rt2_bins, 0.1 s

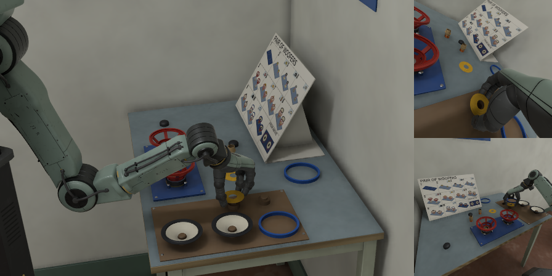R 373 -443 40, 1 -1 -100, 95 -30 1, 56, tips 20 18 149, 31 93 150, 8 92 150, -13 50 73. Base. Camera -947 -1022 999, 79 39 -48, 42 -91 -5

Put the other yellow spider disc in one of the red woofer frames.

0 120 138 132 128 128 123 165 128 128 128 128 128 128 128 128 128 128 128 128 128 128 128
